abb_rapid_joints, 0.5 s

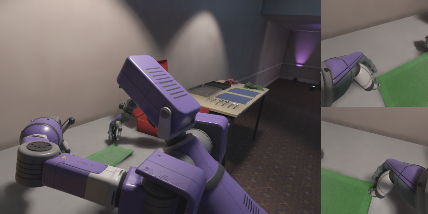R joints 122 68 -83 91 92 -67 44, 575 -313 46, -21 42 -88, 93 -20 -32, 30, tips 15 24 124, 21 69 125, 4 69 125, -12 70 122. L joints 133 18 -100 70 103 -56 46, 621 -45 46, -39 -32 -86, -91 26 32, 30, tips 14 -24 125, 21 -69 125, 4 -69 126, -13 -70 121. Torso joints 251. Base. Camera -65 598 604, 38 -87 -31, -90 -42 9
T_ROB_R: MoveAbsJ [122.4,68.4,-82.8,91.2,91.8,-66.7,44.4], vmax, fine, tool0;
T_ROB_R: g_MoveTo 29.9;
T_ROB_R: Set_thumb [14.7,24.2,124.3];
T_ROB_R: Set_index [20.7,68.9,125.4];
T_ROB_R: Set_middle [4.1,69.3,125.4];
T_ROB_R: Set_ring [-12.5,69.6,121.8];
T_ROB_L: MoveAbsJ [132.9,18.4,-99.7,70.4,102.8,-56.5,45.6], vmax, fine, tool0;
T_ROB_L: g_MoveTo 30.0;
T_ROB_L: Set_thumb [14.4,-24.3,124.6];
T_ROB_L: Set_index [21.1,-69.2,125.2];
T_ROB_L: Set_middle [4.0,-69.5,125.5];
T_ROB_L: Set_ring [-12.7,-70.0,121.2];
Set_torso [250.6];
Set_base [0.0,0.0,0.0];

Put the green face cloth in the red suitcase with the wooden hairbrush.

T_ROB_R: MoveAbsJ [123.9,70.3,-82.0,95.2,86.8,-66.4,45.3], vmax, fine, tool0;
T_ROB_R: g_MoveTo 30.2;
T_ROB_R: Set_thumb [14.9,24.4,125.0];
T_ROB_R: Set_index [20.6,68.9,125.9];
T_ROB_R: Set_middle [4.2,69.0,125.3];
T_ROB_R: Set_ring [-12.5,69.7,121.8];
T_ROB_L: MoveAbsJ [134.6,20.3,-99.2,74.0,99.6,-54.9,41.9], vmax, fine, tool0;
T_ROB_L: g_MoveTo 30.4;
T_ROB_L: Set_thumb [14.6,-24.0,124.6];
T_ROB_L: Set_index [21.1,-69.3,126.0];
T_ROB_L: Set_middle [4.1,-69.6,125.7];
T_ROB_L: Set_ring [-12.6,-70.2,121.2];
Set_base [0.0,-0.1,0.0];
